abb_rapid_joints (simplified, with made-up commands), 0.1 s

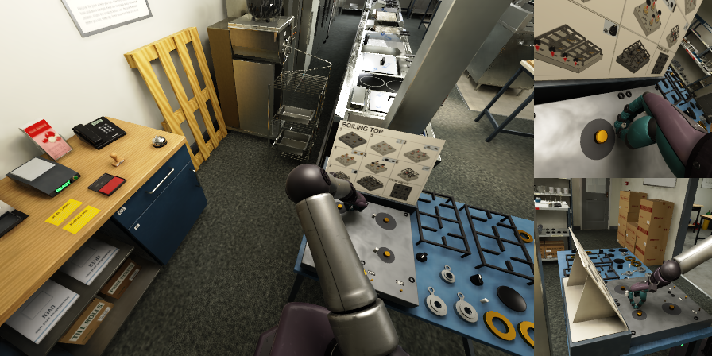R joints -37 73 -41 83 10 19 66, 646 9 79, 0 0 -100, 64 -77 0, 0, tips 15 39 123, 23 47 123, 5 56 124, -10 43 56, -22 42 51. Torso joints 823. Base. Camera 13 183 886, 62 23 -75, 35 -94 0
MoveAbsJ [-36.5,72.8,-41.4,82.8,10.4,19.0,66.3], v10, fine, tool0;
g_MoveTo 0.0;
Set_thumb [14.6,39.0,122.9];
Set_index [23.0,46.5,122.8];
Set_middle [5.3,55.7,124.5];
Set_ring [-9.9,42.9,56.2];
Set_little [-21.6,41.8,51.2];
Set_torso [822.7];
Set_base [0.0,0.0,0.0];

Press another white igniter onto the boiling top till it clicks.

MoveAbsJ [-36.3,73.9,-41.0,82.5,10.6,18.5,66.6], v60, fine, tool0;
Set_thumb [17.8,59.4,114.0];
Set_index [21.0,41.1,120.2];
Set_middle [5.1,44.6,119.3];
Set_ring [-10.1,42.6,56.0];
Set_little [-21.9,41.7,51.6];
Set_base [0.1,-0.3,0.0];
